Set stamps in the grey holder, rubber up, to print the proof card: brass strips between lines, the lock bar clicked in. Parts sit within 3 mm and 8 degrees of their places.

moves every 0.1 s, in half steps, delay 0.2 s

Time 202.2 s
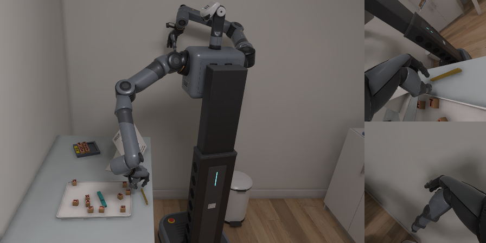C525 R492603743500600499468501595096t517487622i529606623m506607625r482607621e586568739 L466726544489596527425510434009t517471624i525436625m506456575r487460567e443625585

L513508496
L524514489
L530518484
L528522485500502500500
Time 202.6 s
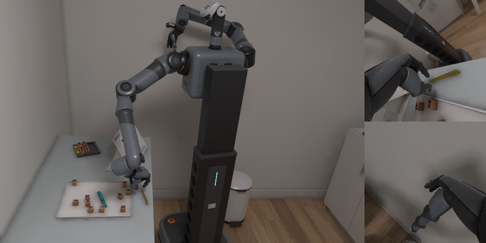C525 R491603744500600499468501595096t517487622i529606623m506607625r482607621e586568739 L469727543489596527425510434009t517471624i525436625m506456575r487460567e445627583

L522526489
L511528495
L502526498
L500520500
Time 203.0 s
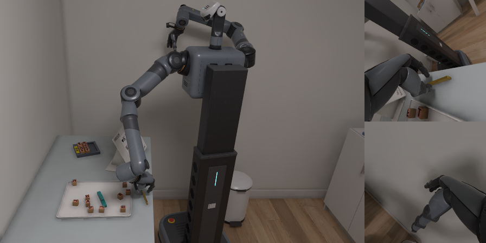C525 R492603743500600499468501595096t517487622i529606623m506607625r482607621e586568739 L473733541489595528425511435009t517471624i525436625m506456575r487460567e451631581

L502512500t500497500i500502500
L502506500t500495500i500504500
L500504500t500495500
Lt500495500i500504500
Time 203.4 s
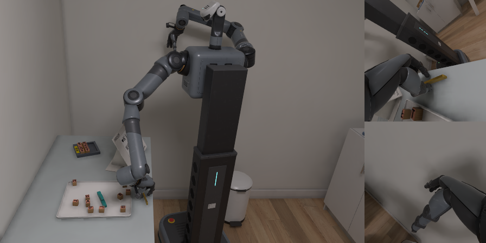C525 R492603743500600499468501595096t517487622i529606623m506607625r482607621e586568739 L474736541490596528425511435004t517468624i525439625m506456575r487460567e454633580

Lt500496500i500504500
Lt500495500i500504500
Lt500496500i500504500
Lt500495500i500505500
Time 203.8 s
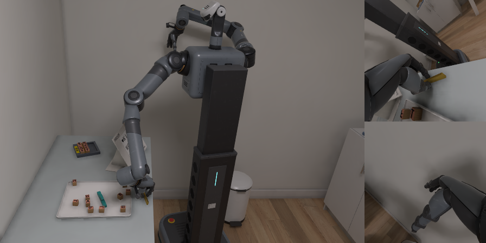C525 R491603743500600499468501595096t517487622i529606623m506607625r482607621e586568739 L473736541489596528425510435000t517464624i524443625m506456575r487460567e454634580

Lt500498499i500501499
Lt501495498i500505498m500500498r500500498
Lt501492497i499507497m500500497r500500497
Lt501494498i499505498
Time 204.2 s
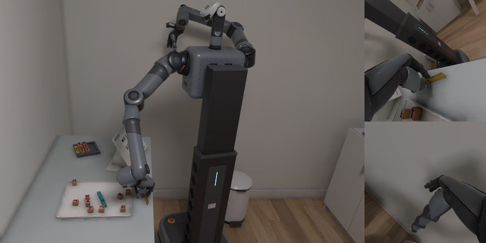C525 R492603743500600499468501595096t517487622i529606623m506607625r482607621e586568739 L473736541489596528425510435000t517462623i524444624m506456574r487460566e454634580

Lt501497499i500503499m500500497r500500497
L500490498i500502499m500500497r500500497
L500478498m500500497
L500456500m500500497r500499498
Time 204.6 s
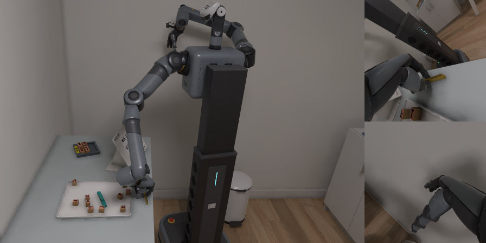C525 R491603743500600499468501595096t517487622i529606623m506607625r482607621e586568739 L473736541489596528425511435000t516462623i524445624m506456571r487460563e453633580

L500436504498502500500e447456522
L493414505496510501500e434430526
L486400512496522503500t501496499i500504499e430400532
L481386522491534505500t501495499i500505499m500500499r500500499
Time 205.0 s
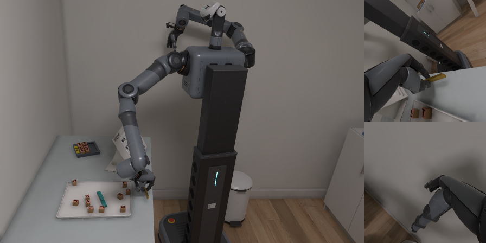C525 R492603743500600499468501595096t517487622i529606623m506607625r482607621e586568739 L473723541490596526423509437000t517462623i524444624m506456568r487459561e443623584

L478376530489544507500t501494498i500506498r500500498
L476372533489550507500i499507497m500499498r500499498
L474370533489552505500t501493498m500500497r500499498
L472374533490550503500r500499498
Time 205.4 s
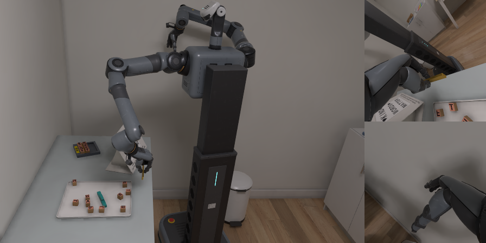C525 R491603743500600499468501595096t517487622i529606623m506607625r482607621e586568739 L468697546491597521407500462000t516462623i524445624m506456567r487458559e429593596

L470382535490550503500t502493498m500500498r500499498
L458408549490552503500e536372585
L442436565488554501500
L426466582488556499500
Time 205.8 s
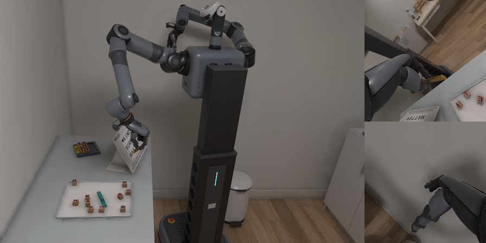C525 R492603743500600499468501595096t517487622i529606623m506607625r482607621e586568739 L461673555495599515400495499000t516461623i524445624m506456564r486457557e433561613

L416486592490554501500
L428498580492544499500
L444500560494534499500
L456500549496528500500e516482516
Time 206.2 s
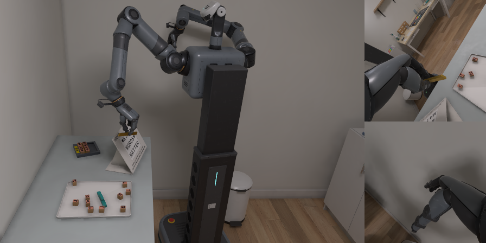C525 R491604744500600499468501595096t517487622i529606623m506607625r482607621e586568739 L444669574500600507408497540000t516461623i524445624m506455564r486457557e441548629

L458498547498526500500e528474471
L453498553498528498500e535472432
L445498558496534500500e525486443
L440498561494536499500e504498482
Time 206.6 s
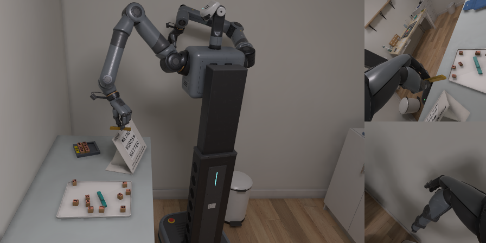C525 R492603743500600499468501595096t517487622i529606623m506607625r482607621e586568739 L436669584502600505417499556000t516461623i524445624m506455564r486457557e447543625

L432498574492540497500e490508503
L420498591493548495500e481516510
L413500602493554493500e472528499
L411500602493556493500e463536491
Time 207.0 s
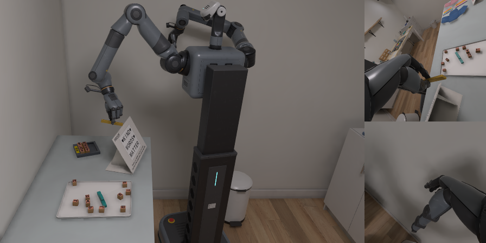C525 R491603743500600499468501595096t517487622i529606623m506607625r482607621e586568739 L421668600504600499438503579000t516461623i524445624m506455564r486457557e446544623

L411500600493556493500
L414502596495556491500
L425526586495554491500
L439554573495554489500
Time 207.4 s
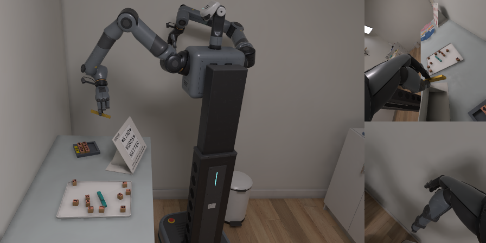C525 R492603743500600499468501595096t517487622i529606623m506607625r482607621e586568739 L402668621509599491476510596000t516461623i524445624m506455564r486457557e437553622

L455586555497552490500
L465612538497550490500
L473628527497550490500
Re500502500 L475632527499552488500e486654484
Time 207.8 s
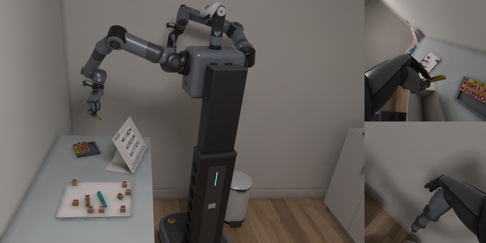C525 R491604744500600499468501595096t517487622i529606623m506607625r482607621e587568739 L391688634513598483519514597000t516461623i524445624m506455564r486457557e425580613

L478634532499550488500
L482638534499548488500
L489618527499540490500
L492586517499528492500
